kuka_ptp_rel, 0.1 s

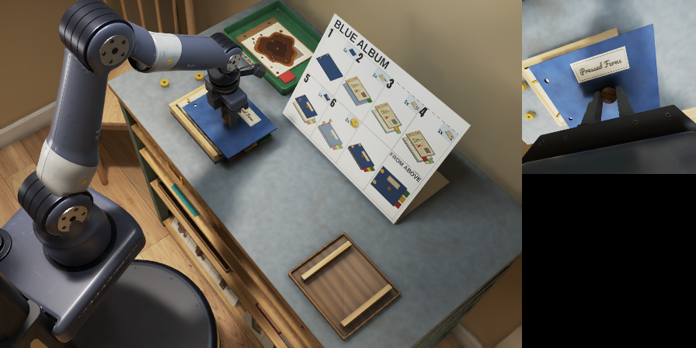R joints 15 37 89 0 54 6, 495 -115 88, 1 -1 -100, -36 -93 0, 27. Torso joints 518. Base. Camera -197 -645 1196, 45 29 -84, 52 -85 -1

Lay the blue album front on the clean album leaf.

PTP_REL {A1 -1.46, A2 0.29, A3 -0.35, A4 -0.02, A5 0.06, A6 1.47}
GRIP(10.1)
